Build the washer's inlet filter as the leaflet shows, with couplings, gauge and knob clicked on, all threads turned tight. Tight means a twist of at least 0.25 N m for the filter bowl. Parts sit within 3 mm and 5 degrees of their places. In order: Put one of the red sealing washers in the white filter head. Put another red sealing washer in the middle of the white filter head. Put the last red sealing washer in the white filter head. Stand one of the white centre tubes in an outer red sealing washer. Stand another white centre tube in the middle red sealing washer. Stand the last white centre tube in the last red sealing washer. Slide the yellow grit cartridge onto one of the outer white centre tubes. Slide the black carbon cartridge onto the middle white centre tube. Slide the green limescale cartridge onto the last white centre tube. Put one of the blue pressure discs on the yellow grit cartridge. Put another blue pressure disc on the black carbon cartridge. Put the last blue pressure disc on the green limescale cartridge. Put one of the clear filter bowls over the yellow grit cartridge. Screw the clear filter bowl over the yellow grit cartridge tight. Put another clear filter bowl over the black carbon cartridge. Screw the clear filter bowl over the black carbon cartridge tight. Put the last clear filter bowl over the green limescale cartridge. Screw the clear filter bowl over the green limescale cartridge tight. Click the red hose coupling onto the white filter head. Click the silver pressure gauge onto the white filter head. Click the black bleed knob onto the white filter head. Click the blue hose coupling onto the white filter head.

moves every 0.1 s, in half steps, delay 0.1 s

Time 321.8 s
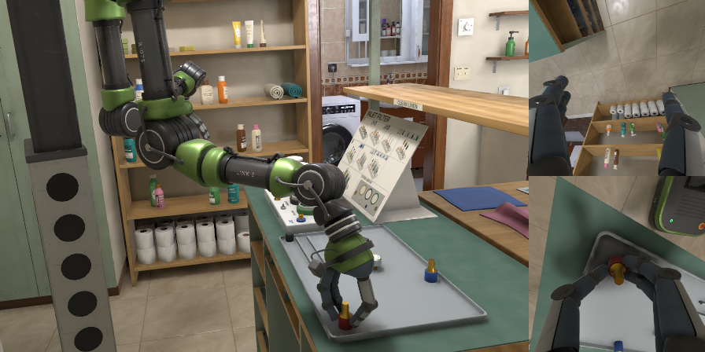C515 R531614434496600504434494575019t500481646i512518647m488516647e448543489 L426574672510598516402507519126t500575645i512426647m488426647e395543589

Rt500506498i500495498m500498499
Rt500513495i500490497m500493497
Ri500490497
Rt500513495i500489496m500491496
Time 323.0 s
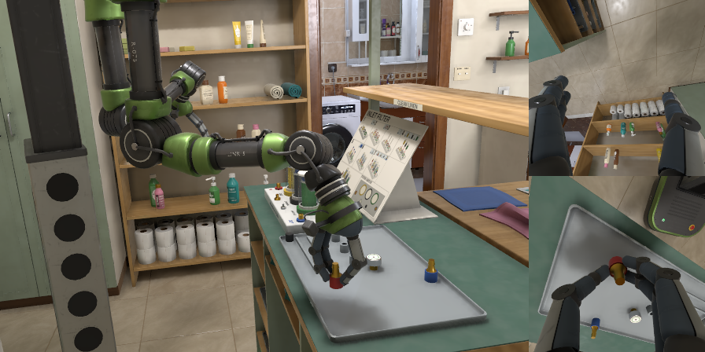C515 R528601452496600503429495570015t500483645i512516647m488514646e439543493 L426574672510598516402507519126t500575645i512426647m488426647e395543589

R482452631502484500500
R480454631502484500500
R482456631502484500500
R482458631502484500500
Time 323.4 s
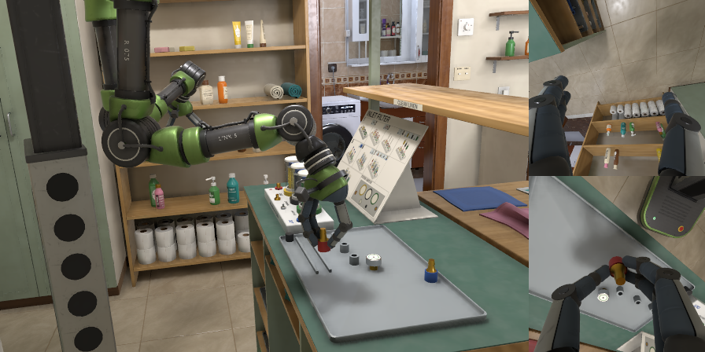C515 R526594472496600502423496564014t500484644i512516647m488514646e429542493 L426574672510598516402507519126t500575645i512426647m488426647e395543589

R482458633502482500500
R482458633502482500500
R484458633502482500500
R484460633502484500500
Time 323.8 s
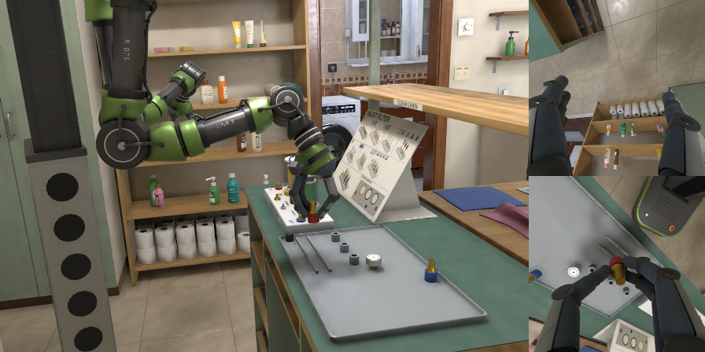C515 R523586497496600502416496554014t500484644i512516647m488514646e426542487 L425574672510598516402507519126t500575645i512426647m488426647e395543589

R483460635502484502500
R483460635502484502500
R483460635502484500500
R481462635504482500500
